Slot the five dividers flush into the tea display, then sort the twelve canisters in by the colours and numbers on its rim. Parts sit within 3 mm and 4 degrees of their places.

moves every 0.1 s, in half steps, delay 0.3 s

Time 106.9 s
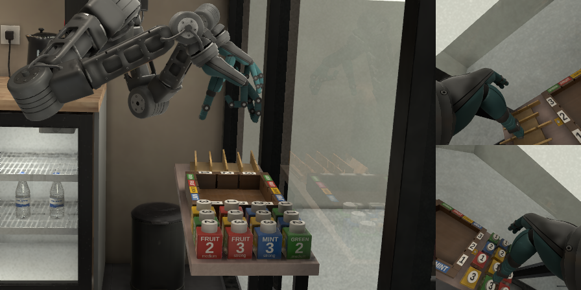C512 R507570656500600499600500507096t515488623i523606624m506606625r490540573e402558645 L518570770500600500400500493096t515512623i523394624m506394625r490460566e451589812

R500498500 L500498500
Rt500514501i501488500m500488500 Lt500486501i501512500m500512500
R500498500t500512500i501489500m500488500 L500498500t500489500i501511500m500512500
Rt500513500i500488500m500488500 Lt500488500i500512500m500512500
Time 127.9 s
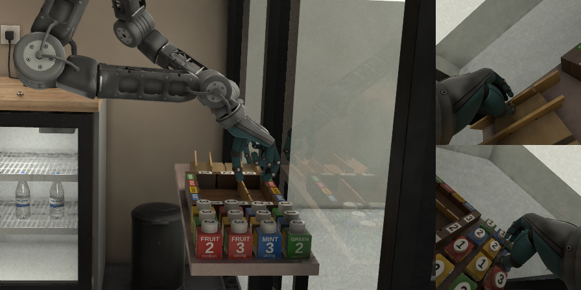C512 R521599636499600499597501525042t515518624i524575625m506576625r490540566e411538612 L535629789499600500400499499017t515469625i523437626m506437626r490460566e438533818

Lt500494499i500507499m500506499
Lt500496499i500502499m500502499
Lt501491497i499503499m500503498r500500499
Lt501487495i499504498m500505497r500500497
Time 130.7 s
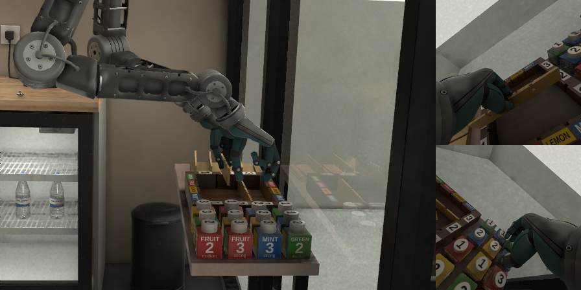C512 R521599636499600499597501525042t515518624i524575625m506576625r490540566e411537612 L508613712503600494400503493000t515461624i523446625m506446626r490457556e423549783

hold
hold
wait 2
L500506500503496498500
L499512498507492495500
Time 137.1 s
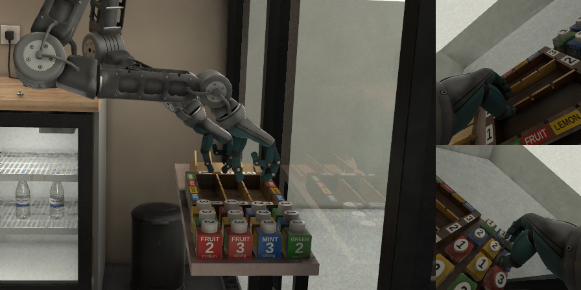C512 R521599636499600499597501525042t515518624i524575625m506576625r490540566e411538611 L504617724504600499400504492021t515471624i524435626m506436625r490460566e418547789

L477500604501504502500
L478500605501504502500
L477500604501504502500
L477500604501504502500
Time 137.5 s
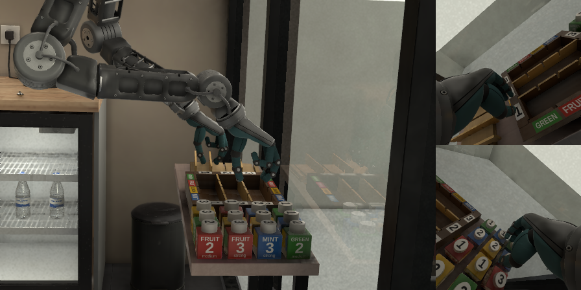C512 R521600636499600499597501525042t515518624i524575625m506576625r490540566e411538611 L499617744503600499400503493021t515471624i524435626m506436625r490460566e414538809

L479502603501502502500e500432563
L480504597501502502500
L482510586501502502500
L487520555501502502500
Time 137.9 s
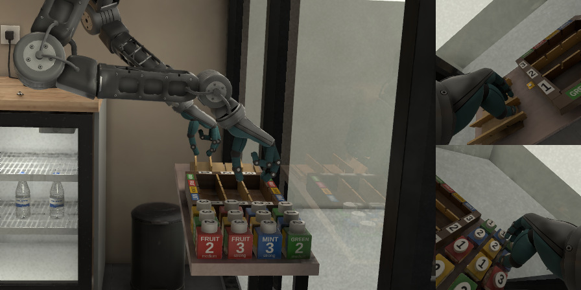C512 R521599636499600499597501525042t515518624i524575625m506576625r490540566e411538611 L493617770501600499400501497021t515471624i524435626m506436625r490460566e411524825

L493524525
L497518507
hold
hold
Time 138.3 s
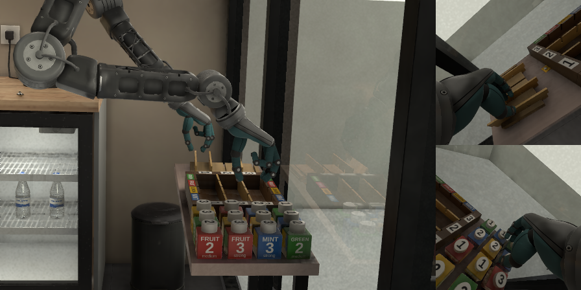C512 R521600636499600499597501525042t515518624i524575625m506576625r490540566e411537611 L489620788500600500400500499021t515471624i524435626m506436625r490460566e411514833

hold
hold
L502514499
L502530499498500501500
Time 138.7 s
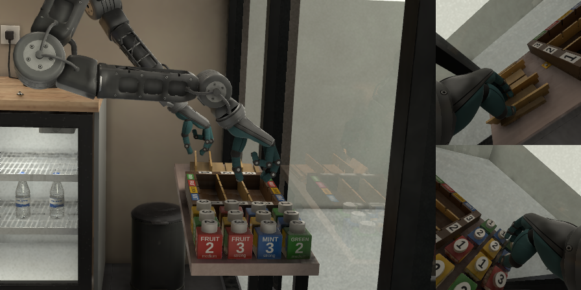C512 R521599636499600499597501525042t515518624i524575625m506576625r490540566e411537612 L489622789500600500400500499021t515471624i524435626m506436625r490460566e410515832

L500536497
L500532500t500495500i500506500m500505500
L500520500
L500510500i500506500m500505500
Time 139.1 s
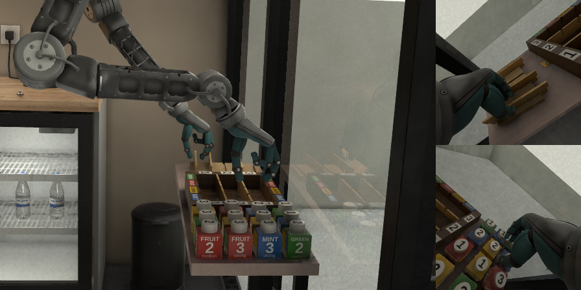C512 R521599636499600499597501525042t515518624i524575625m506576625r490540566e411537612 L489626788499600499400499499021t515471624i524435626m506436625r490460566e411517831

Lt500496500i500506500m500505500
Lt500496500i500506500m500505500
Lt500496500i500506500m500505500
Lt500496500i500505499m500505500
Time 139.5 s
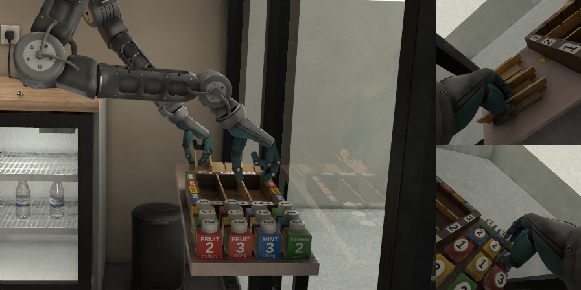C512 R521599636499600499597501525042t515518624i524575625m506576625r490540566e411537612 L489630788499600499400499499010t515466624i524442626m506441625r490460566e410520828

Lt500498500i499503499m500501500
Lt500493497i498503498m500501498r500500499
Lt501490496i498505498m500502498r500500497
hold
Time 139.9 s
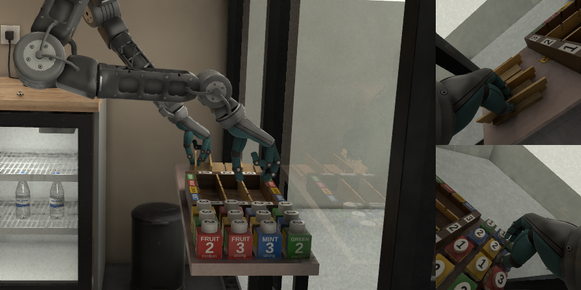C512 R521599636499600499597501525042t515518624i524575625m506576625r490540566e411537612 L489630788499600499400499499002t515464625i525447626m506447626r490460566e410520828

L498500501i499506498m499504498r500500497
Lt501492498i499507498r500500497
hold
Lr500500497
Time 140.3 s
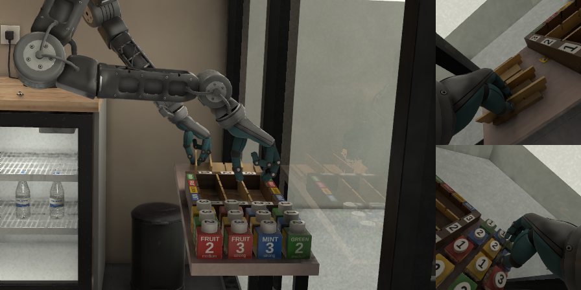C512 R521599636499600499597501525042t515518624i524575625m506576625r490540566e411537612 L489630788499600499400499499001t515462624i524447626m507446625r490460563e410520828

hold
Lt501490497m500503499r500499497
L500494500
L500480500
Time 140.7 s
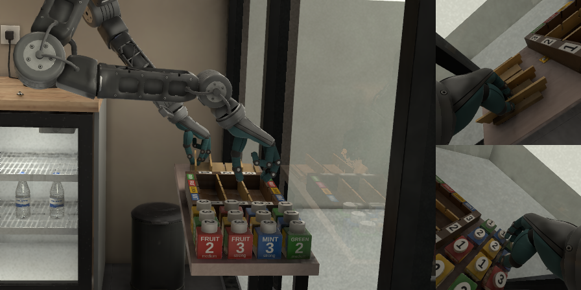C512 R521599636499600499597501525042t515518624i524575625m506576625r490540566e411537612 L489630788500600499400500499001t515463624i524447626m506447624r490460560e410520828

L500462497r500499499
L501444494500502500500
L508440477500512500500
L516448453500524500500t501491497r500499499
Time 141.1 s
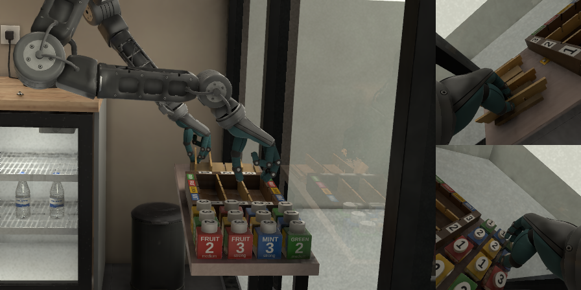C512 R521599636499600499597501525042t515518624i524575625m506576625r490540566e411537612 L489627788499600499400499499001t515463624i524447626m506447625r490459557e410519829

L520464430500532500500e541496513
L523484421500536500500
L524494420497538500500
L523498418497538500500
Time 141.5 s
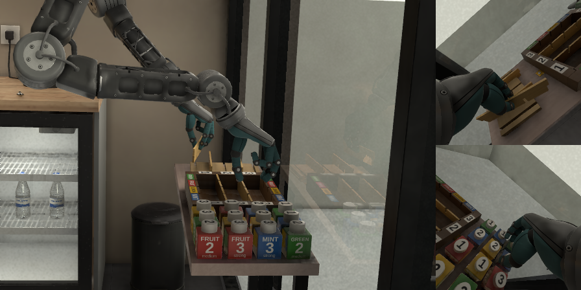C512 R521600636499600499597501525042t515518624i524575625m506576625r490540566e411537612 L491616783500600500400500508001t515463624i524448626m506446625r490458556e413513835

L523500418500538500500
L523500418500538500500
L523500418497538500500
L523500418497538500500
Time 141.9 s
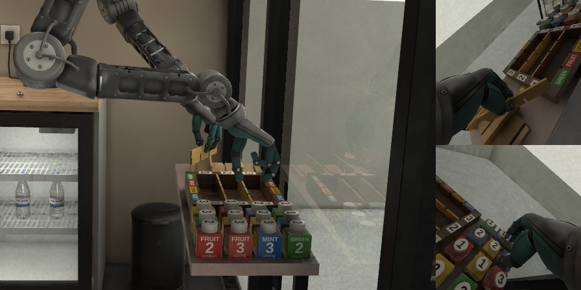C512 R521600636499600499597501525042t515518624i524575625m506576625r490540566e411537612 L496614763500600499408500539001t515463624i524448626m506446625r490457556e423517833

L523498418499538498500
L523498418500538500500
L524500420498538501500
L526500418497538500500
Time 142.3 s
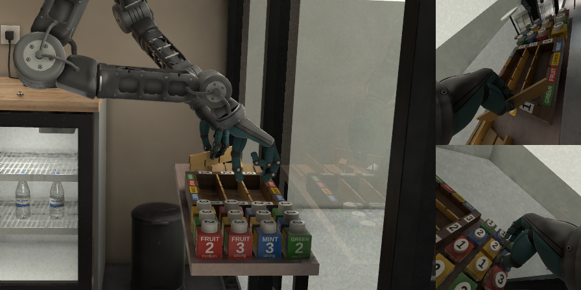C512 R521600636499600499597501525042t515518624i524575625m506576625r490540566e411537612 L501614745500600499423501564001t515463624i524448626m506446625r490457556e435524829

L523498418499538498500e591504459
L522498416500538500500e594498454
L525498417498538501500
L522500416498538501500
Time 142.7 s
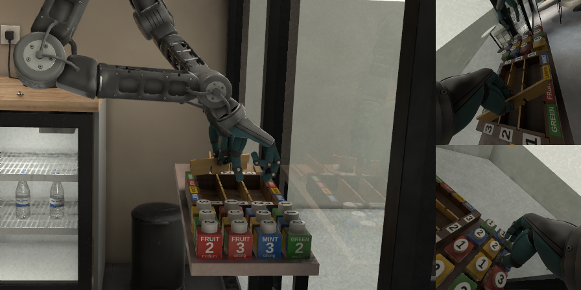C512 R521600636499600499597501525042t515518624i524575625m506576625r490540566e411537612 L507614727500600498444502583001t515463624i524448626m506446625r490457556e452527822

L522500419499538498500
L522500419497538500500
L521504432498532501500
L516506450500522500500
